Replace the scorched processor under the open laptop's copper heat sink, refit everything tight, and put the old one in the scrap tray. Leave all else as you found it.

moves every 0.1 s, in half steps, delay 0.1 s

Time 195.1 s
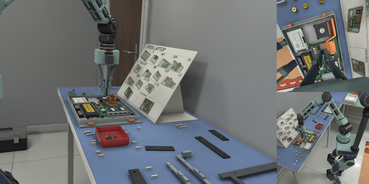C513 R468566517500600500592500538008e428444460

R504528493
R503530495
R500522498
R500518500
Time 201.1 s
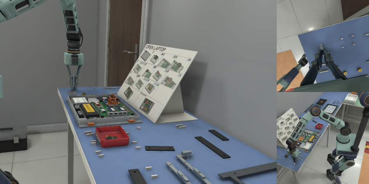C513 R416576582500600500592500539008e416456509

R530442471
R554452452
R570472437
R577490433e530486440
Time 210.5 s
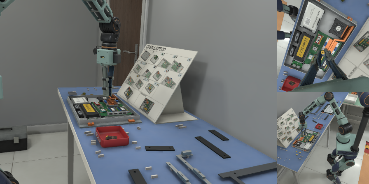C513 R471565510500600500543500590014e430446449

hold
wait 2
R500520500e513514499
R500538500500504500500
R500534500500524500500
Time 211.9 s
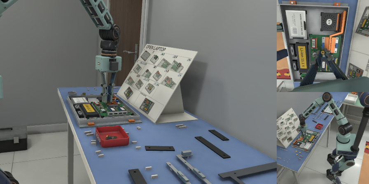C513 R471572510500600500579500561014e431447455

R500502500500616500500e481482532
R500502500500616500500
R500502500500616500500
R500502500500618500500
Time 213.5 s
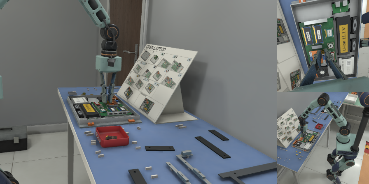C513 R471573510500600500404500471014e415439486

R500500502500614500500
R500500502500616500500
R501500502502616500500
R501500502502610500500
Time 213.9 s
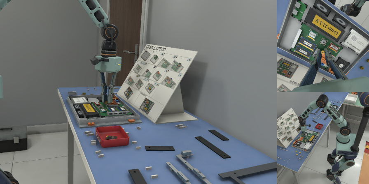C513 R471573510500600500417500555014e411440494

R501500502500580500500
R501500502500552500510
R501500502500524500506
Re495506511
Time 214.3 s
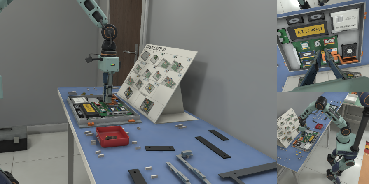C513 R471572510500600500457500590018e409441498

hold
hold
hold
hold
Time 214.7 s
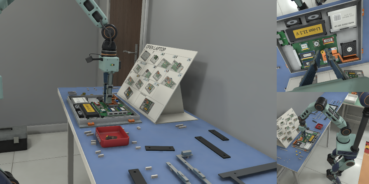C513 R471573510500600500457500590020e408441499

R498500500500452500500
R498498500500402500500
R500498498500382500500
R500500500500384500500
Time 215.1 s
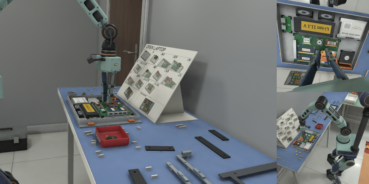C513 R471572510500600500415500553020e410440494

R500500500500382500500
R500500500500384500500
R500500500500386500500
R500500500500382498500
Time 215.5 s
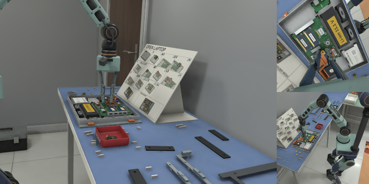C513 R470572510500600500405500468020e414439487

R500500500500384498500e521498460
R500500500498384500500
R500500498498384500500
R500500500500384500500
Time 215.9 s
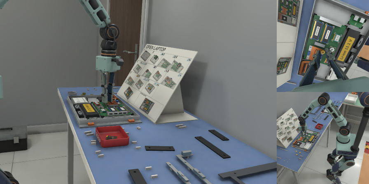C513 R471572510500600500465500406020e418438479

R500500500500384500500
R500502500500382500500
R500502500500384500500
R500500498500384500500e521510460
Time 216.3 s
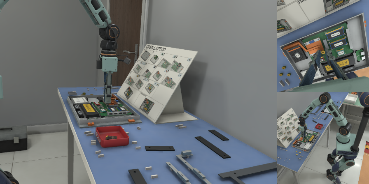C513 R470573510500600500549500413020e422440472

R500500500498384500500
R500500500498382500500
R500500502500382500500
R500500498500386500500e521516458
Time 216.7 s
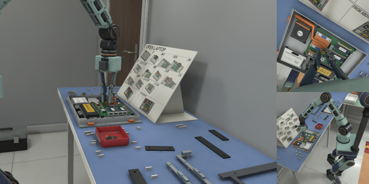C513 R471572510500600500598500482020e426442464

R499500498500382500500
R500500500500384500500
R500502502500382500500
R500502500498384500500
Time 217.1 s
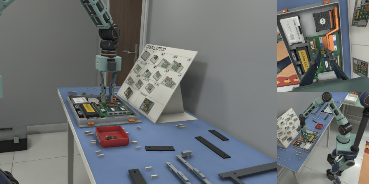C513 R471572510500600500576500564020e430446456

R500500500498384500500
R500500500500384500500e521528460
R500500498500384500500
R499502498500390500500
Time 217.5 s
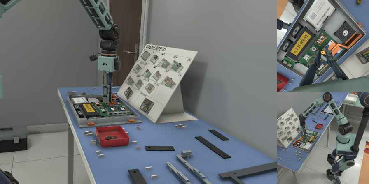C513 R471572510500600500499500600020e434452448

R498500501500418500500
R500500500500450500480
R500500500500478500500
hold
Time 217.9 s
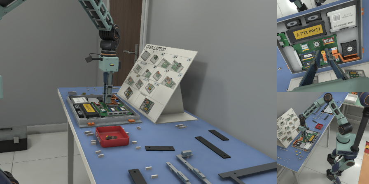C513 R471572510500600500457500590015e436454445

hold
hold
hold
hold
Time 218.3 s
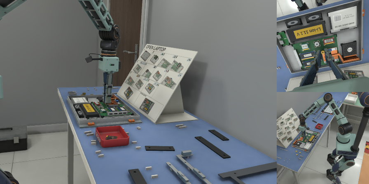C513 R470572510500600500457500590014e436454445

hold
R500500500500546500500
R500500500500594500500e488482522
R500500500500612500500
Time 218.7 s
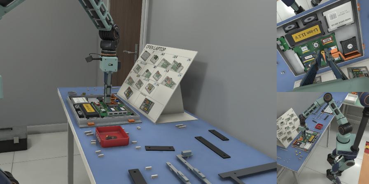C513 R470572510500600500490500600014e434452447

R500500500500610500500
R500500500500612500500
R500500500500610500500
R500500500500610500500
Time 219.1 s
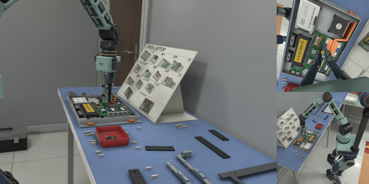C513 R470572510500600500567500574014e431447455

R500500500500612500500
R500500500500612500500
R500500500500612500500e484484529
R500500500500614500500
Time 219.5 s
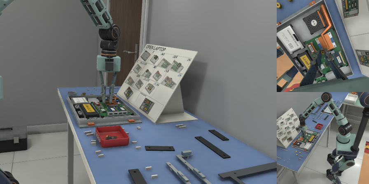C513 R471572510500600500600500499014e427443462

R500500500500610500500
R500500500500612500500
R500500500502612500500
R500500500502610500500
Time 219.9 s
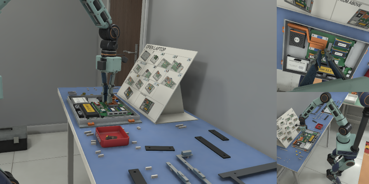C513 R471573510500600500566500425014e423440470

R500500500500610500500
R500500500500610502500
R500500500500614502500
R500500502500612500500e487496528
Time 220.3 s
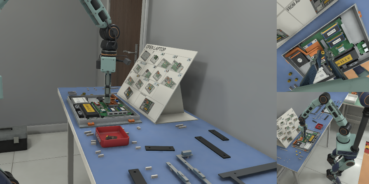C513 R471573510500600500487500401014e419439478

R500500502500610500500
R500500502500612500500
R500500502500606500500
R500500502500578500500
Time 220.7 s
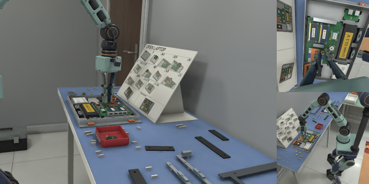C513 R471573510500600500418500442014e416439484

R500500502500546500510
R500500502500520500506
R500500502500506500500
hold
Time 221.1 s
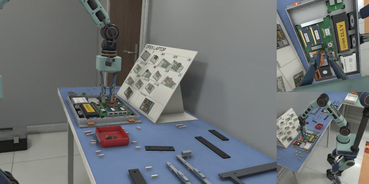C513 R471573510500600500408500461020e415439486

R500500498
hold
hold
hold
R500500500500454500500
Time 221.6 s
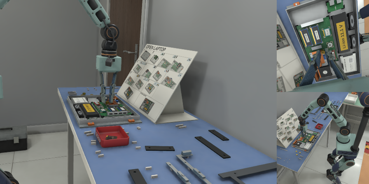C513 R471573510500600500408500461020e415439486

R500498500500408500500
R500498500500390500500
R500500500500390500500
R500502500500388500500
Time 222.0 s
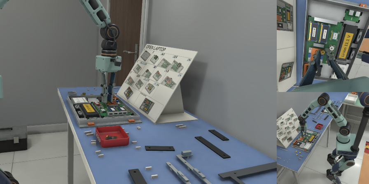C513 R471572510500600500441500419020e417438482

R500500500500390500500e518504461
R500500500500388500500
R500500498500390500500
R500500500500390500500
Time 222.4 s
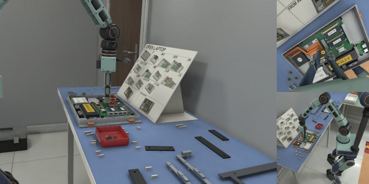C513 R471572510500600500531500405020e422440472

R500500500500390500500
R500500500500390500500
R500500500500390500500e518512461
R500500500500388500500
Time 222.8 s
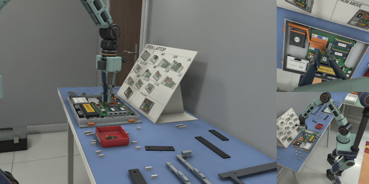C513 R471572510500600500591500459020e425442465

R500502498500390500500
R500502500500390500500
R498500500500390500500
R500500500500390500500e518520461
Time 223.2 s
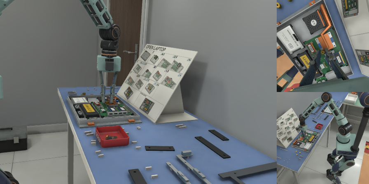C513 R471572510500600500592500540020e429445458

R500500500500390500500
R500500500500390500500
R498500500500390500500
R500502500500390500500
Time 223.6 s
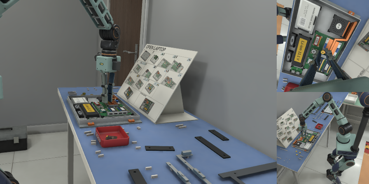C513 R471572510500600500532500595020e433450450

R500502500500396500500e519528468
R500502500500424500500
R500500500500452500500
R500500500500478500500
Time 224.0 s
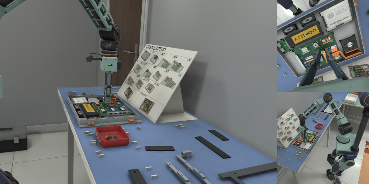C513 R471572510500600500467500594020e436455445

hold
hold
R500500500500502500480
hold
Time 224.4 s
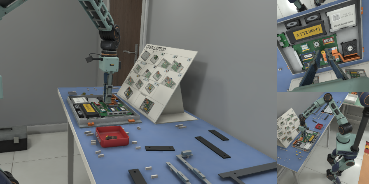C513 R471572510500600500461500592020e436455445

hold
R500500500
hold
hold
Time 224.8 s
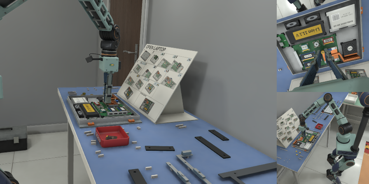C513 R471572510500600500462500592014e436455445

hold
hold
R500500500500546500500
R500500500500592500500
R500500500500610500500
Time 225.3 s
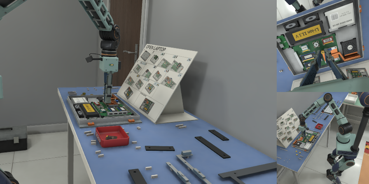C513 R471572510500600500484500599014e434452448

R500500500500610500500e484476529
R500500500500612500500
R500500500500614500500
R500500500500610500500
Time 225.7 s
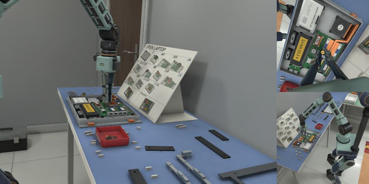C513 R471572510500600500562500579014e431447455

R500500500500612500500
R500500500500608500500e484484531
R500500500500608500500
R500500500500610500500
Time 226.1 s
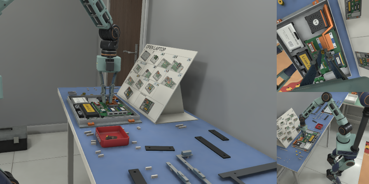C513 R471573510500600500600500507014e427443462

R500500500500612500500
R500500500500612500500
R500500500500610500500
R500500500502610500500
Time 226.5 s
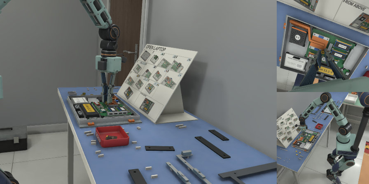C513 R471573510500600500579500439014e424441468

R500500500502612500500e487494528
R500500502500610500500
R500500502500610502500
R500500502502610500500
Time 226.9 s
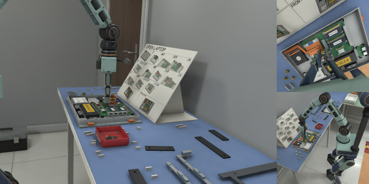C513 R471573510500600500498500400014e419439477

R500500502500612500500
R500500502500610500500
R500500502500606500500
R500500502500576500500
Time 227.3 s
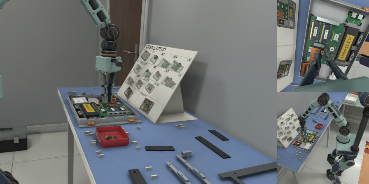C513 R471573510500600500424500435014e416439485

R500500502500548500510
R500500502500522500506
hold
R500500498500500500500
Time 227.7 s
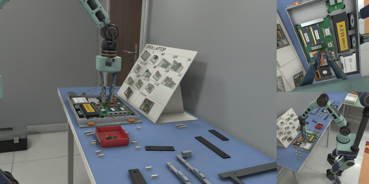C513 R470573510500600500408500461020e414439487

hold
hold
R500500500500454500500e510500478
R500498500500408500500
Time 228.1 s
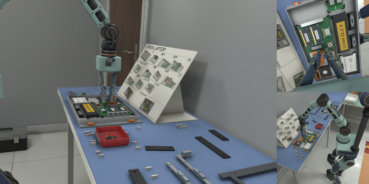C513 R470573510500600500410500457020e415439485

R500498498500392500500
R500500500500388500500
R500500500500390500500
R500500500500390500500
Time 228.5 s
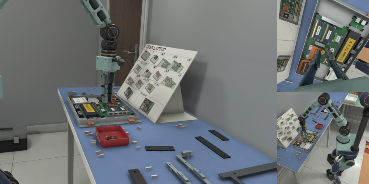C513 R471572510500600500469500405020e419439478

R500500500500390500500
R500500500500388500500e520506462
R500500498500388500500
R500500498500392500500
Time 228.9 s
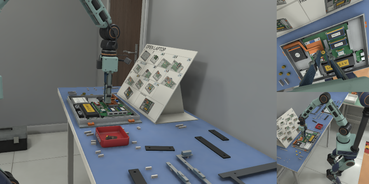C513 R471572510500600500551500414020e423440470

R500502500500392500500
R500500500500388500500
R500500500500388500500e518514461
R500500500500390498500
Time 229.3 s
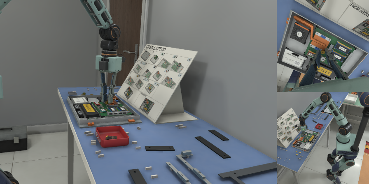C513 R471572510500600500598500479020e427443463

R500502500500390498500
R498500500498390500500
R500500500498388500500
R500500500500392500500e520524462
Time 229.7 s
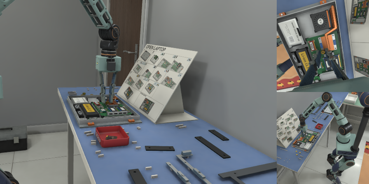C513 R471572510500600500581500558020e430446456

R500502500500390500500
R500502500500390500500
R500500500500388500500
R500500500500394500500
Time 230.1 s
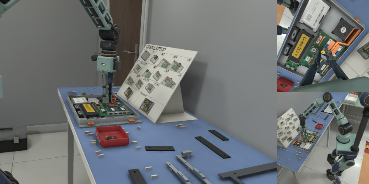C513 R471572510500600500522500597020e433450450

R500502500500422500500e515524475
R500502500500452500500
R500502500500478500500
hold
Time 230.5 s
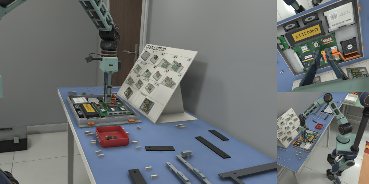C513 R471572510500600500462500592020e436455445

hold
R498502500500500500480
hold
hold
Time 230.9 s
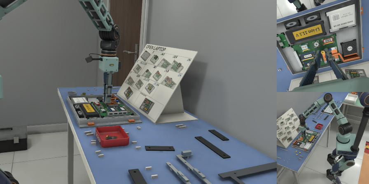C513 R470573510500600500461500592015e436455444

hold
hold
hold
hold
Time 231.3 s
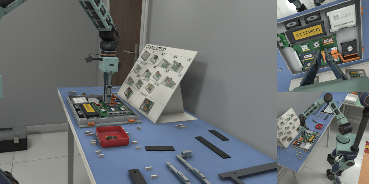C513 R470573510500600500461500592014e436455444

hold
R500500500500546500500
R500500500500594500500
R500500500500610500500
R500500500500610500500
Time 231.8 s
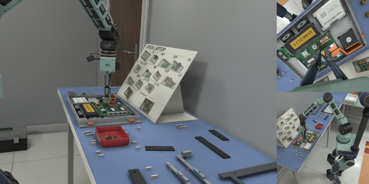C513 R470573510500600501515499599014e433451449

R500500500500610502500e485480533
R500500500498612501500
R500500500498612500500
R500500500498610500500
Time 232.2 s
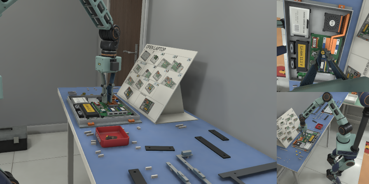C513 R470573510500600500583500556014e430446457

R500500500500610500500e486484531
R500500500500610500500
R500500500500612500500
R500500500500612500500
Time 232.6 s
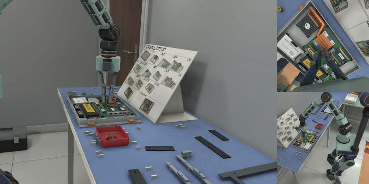C513 R471573510500600500597500476014e426442464

R500500500500610502500
R500500500500610502500
R500500500500610500500
R500500500500612500500
